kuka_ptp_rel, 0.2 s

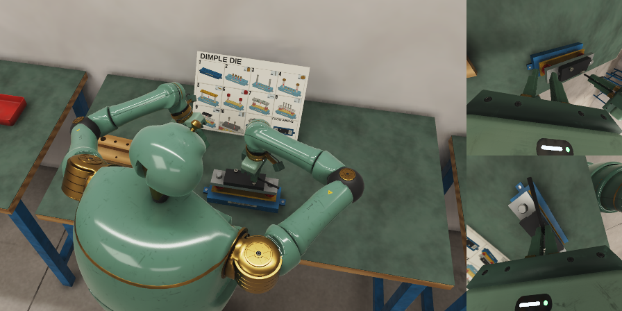R joints 94 24 -96 105 119 -101 24, 418 -61 171, -1 0 -100, -100 2 1, 5. L joints 55 46 -49 107 117 -100 -100, 450 155 174, 0 -50 -87, 0 -87 50, 24. Torso joints 390. Base. Camera -340 -391 1352, 54 29 -79, 48 -88 0

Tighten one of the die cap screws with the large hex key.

R: PTP_REL {A1 -0.27, A2 0.05, A3 0.27, A4 -0.10, A5 -0.03, A6 -0.31, A7 -1.76}
R: GRIP(0.2)
